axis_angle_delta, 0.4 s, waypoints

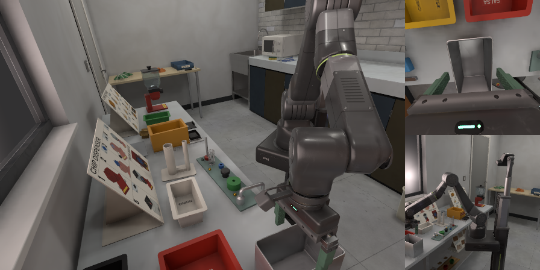R 590 200 142, 0 0 -100, -48 -87 0, 110. Base. Camera 923 271 564, -65 -61 -45, -65 75 -9

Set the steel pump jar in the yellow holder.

position: -0.2 0.2 -3.5; rotation: -0.09 0.11 0.99 0.5
base: 0.0 0.0 0.0
